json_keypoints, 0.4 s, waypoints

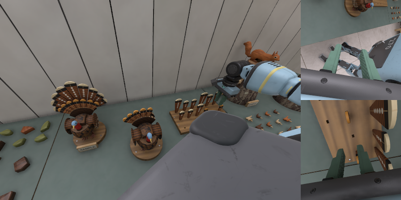R 272 -684 127, 1 3 -100, 91 -42 0, 25. L 328 257 410, 0 -70 -71, -72 -49 48, 37. Base. Head -40 42. Camera 146 -54 582, 57 -48 -66, -64 -77 0
{"right": {"points": [270.1, -688.3, 246.9, 251.0, -674.8, 127.1, 292.3, -693.8, 127.0]}, "left": {"points": [328.0, 341.5, 495.5, 307.6, 242.8, 424.2, 349.2, 271.1, 396.4]}, "base": [0.0, 0.0, 0.000], "head": [-0.697, 0.725]}

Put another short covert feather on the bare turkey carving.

{"right": {"points": [255.4, -733.3, 211.5, 234.9, -723.2, 91.6, 276.3, -742.3, 91.5]}, "left": {"points": [328.2, 341.4, 495.3, 307.8, 242.8, 424.0, 349.4, 271.0, 396.2]}, "base": [0.0, 0.1, 0.000]}
